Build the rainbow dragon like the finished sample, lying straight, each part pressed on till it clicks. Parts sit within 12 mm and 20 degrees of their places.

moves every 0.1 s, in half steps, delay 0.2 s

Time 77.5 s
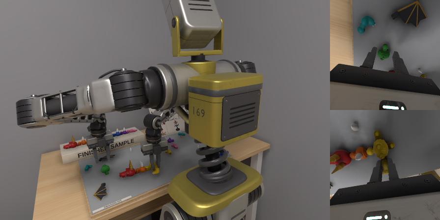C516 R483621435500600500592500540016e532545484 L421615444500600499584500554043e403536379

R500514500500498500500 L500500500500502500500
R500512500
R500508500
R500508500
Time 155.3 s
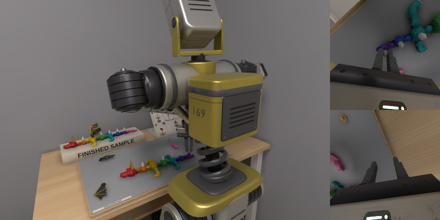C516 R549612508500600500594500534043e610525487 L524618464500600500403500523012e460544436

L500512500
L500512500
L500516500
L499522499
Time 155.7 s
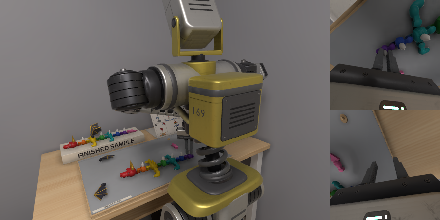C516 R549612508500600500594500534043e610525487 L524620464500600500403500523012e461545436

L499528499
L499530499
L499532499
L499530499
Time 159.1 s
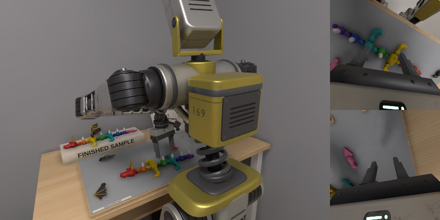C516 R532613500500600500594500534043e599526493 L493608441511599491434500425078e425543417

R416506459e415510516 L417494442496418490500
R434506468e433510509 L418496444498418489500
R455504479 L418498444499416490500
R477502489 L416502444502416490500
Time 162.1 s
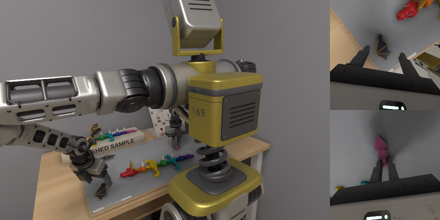C516 R509625488500600500594500535016e572536498 L433614401511591539596500473078e414519325

R529444469500558500500
R535452461499572499500
R536464460499578499500
R538480458500580500500
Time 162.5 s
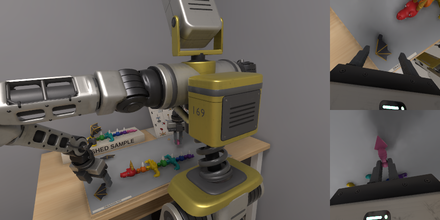C516 R512616485500600500599500510016e577532498 L433614401511591539596500473078e414519325

R538492458500582500500e532504493
R538498458499582499500e529506493
R536502460499580499500e530512492
R534516462500574500500
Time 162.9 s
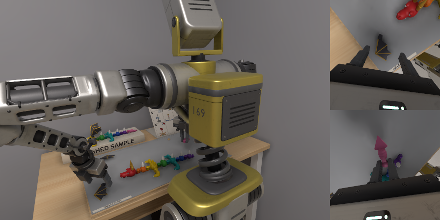C516 R521610476500600500587500452016e586532497 L433614401511591539596500473078e414519324

R530530468500564500500
R520540480499540499500
R506542492
R500532500500502500500
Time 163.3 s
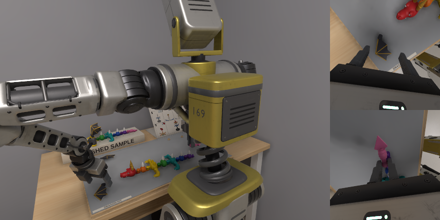C516 R528613467500600500549500413016e591537494 L433614401511591539596500473078e414519324

R499520501
R500510500
hold
R500500500
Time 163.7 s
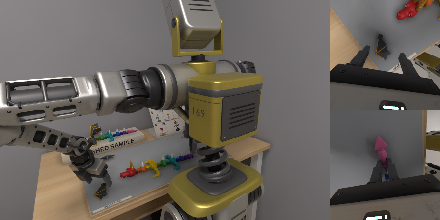C516 R529621466500600499543499410016e591541494 L433614401511591539596500473078e414519324

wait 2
R500504500500502503500
R500510500
R500514500
R500514500
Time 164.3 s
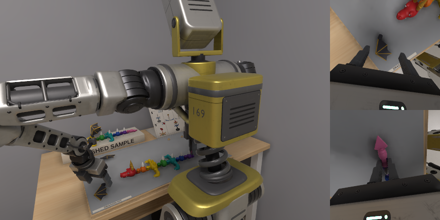C516 R529622466499600500542500409016e591541493 L433614401511591539596500473078e414519324

R500512500
R500510500
R500514500
R500520500
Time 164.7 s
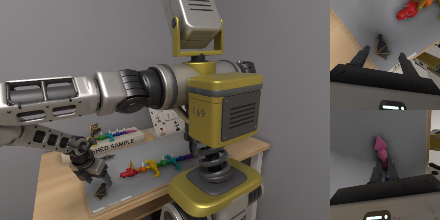C516 R529624466499600500542500409016e591542493 L433614401511591539596500473078e414519324

R500524500 L500500500
R500526500
R500522500
hold
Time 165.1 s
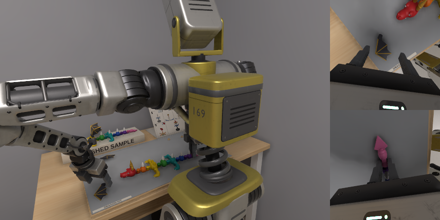C516 R529625466499600500542500409016e591543493 L433614401511591539596500473078e414519324

R500518500
R500512500
R500506500
R500500500
hold
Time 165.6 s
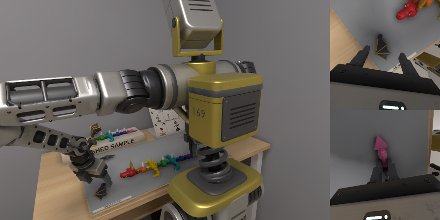C516 R529625466499600500542500409016e591543493 L433614401511591539596500473078e414519324

R500500500
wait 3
R500500500500500500527
hold
hold
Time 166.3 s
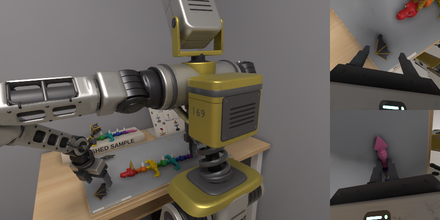C516 R529625466499600500542500409016e591543493 L433614401511591539596500473078e414519324

hold
R500498500
R500494500
R500488500
R500482500
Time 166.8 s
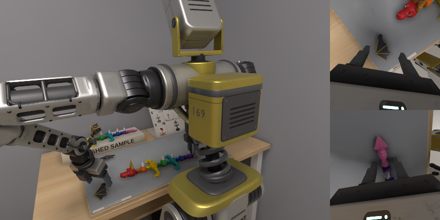C516 R529625466499600499542500409043e591543493 L433614401511591539596500473078e414519324

R500478500e503486503
R500480500e498484504
R500488500500498497500
hold
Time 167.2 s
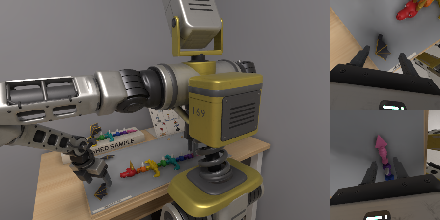C516 R529621466499600500542500409043e592541493 L433614401511591539596500473078e414519324

R500500500500500500500
R500500500
R500500500500500500460
R500500500500500500460
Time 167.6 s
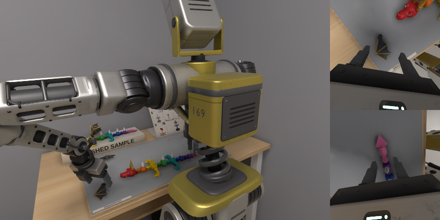C516 R529620466500600500543500410043e591540494 L433614401511591539596500473078e414519324

R500500500500500500463
hold
R500502500
R500504500
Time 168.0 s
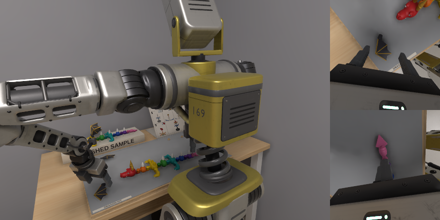C516 R529620467500600500543500410000e591540494 L433614401511591539596500473078e414519324

R500508500
R500510500
R500510500
R500508500
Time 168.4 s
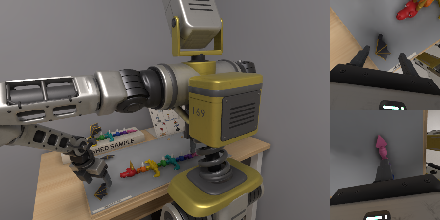C516 R529621466500600500543500410000e591540494 L433614401511591539596500473078e414519324

hold
hold
R500522500
R500538500
R500540500
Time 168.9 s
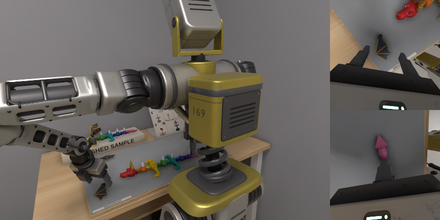C516 R529622466500600500543500410000e591541494 L433614401511591539596500473078e414519324

hold
hold
hold
L500512506
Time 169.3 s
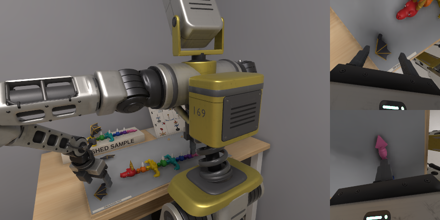C516 R529622466500600501543501410000e591541494 L433614401511591539596500473078e414519325

L501524507
L500536506
L500540503
L501534501
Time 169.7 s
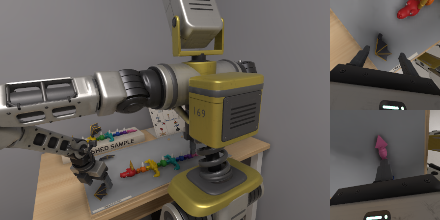C516 R529622466500600501543501410000e591541494 L433617401511591539596500473078e413521326

L500522503
L497512503
L499508501499498499460
L500504503499498499460
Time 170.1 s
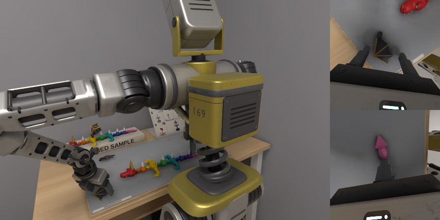C516 R529622466500600501543501410000e590541494 L433624401511591539596500473078e411525330

L500502503500500500460
L500500503500500500490
R500534500 L500498503499500501490
R500508500 L498484504499500501490
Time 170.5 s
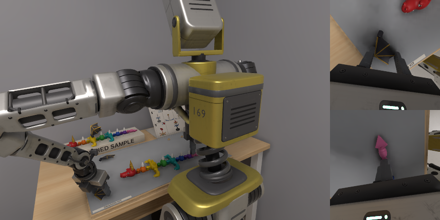C516 R529622466500600501543501410000e590541494 L433625401511591539596500473051e410525330

R500476500 L498466504
R501444501 L500442503
R508430509 L502428509497498500500
R529450539 L513432536486490505500
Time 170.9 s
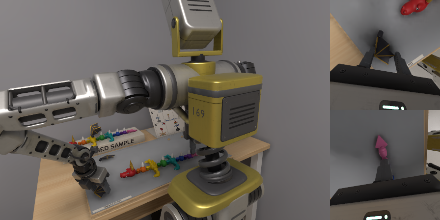C516 R529620467500600499543499410000e591540494 L433621402510592539596500474051e411524328

R550476568 L526442563473480508500
R563496583 L539446572465474512500e446566623
R566506586500500500540 L548450567460470512500
R562510582500500500540 L553464560457470511500
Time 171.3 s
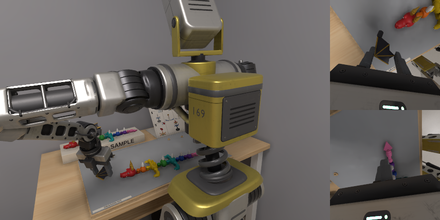C516 R535609475500600500543500410000e602532491 L436606409505596529598501481051e409525332

R558510577500500500531 L559482555457470509500
R550510568 L569492554453468507500
R539508553 L583496555449464502500e551532685
R528506534 L594498555446464500500e566502671
